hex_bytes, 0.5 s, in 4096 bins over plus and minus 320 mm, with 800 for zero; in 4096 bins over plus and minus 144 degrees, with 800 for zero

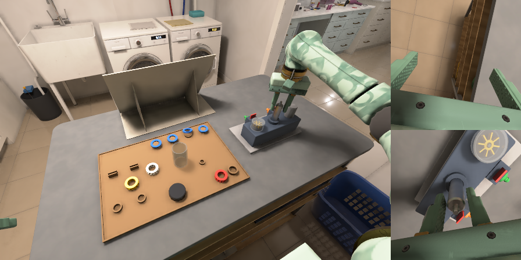R 306 383 514, 1 100 0, -96 1 28, 32. L -493 446 117, -18 91 38, 91 0 42, 110. Base. Head -25 44. Camera 526, 0 70 72, 100 0 0

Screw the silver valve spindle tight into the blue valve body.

7FF80180380080256ADD3800800800800800800000800800800800800
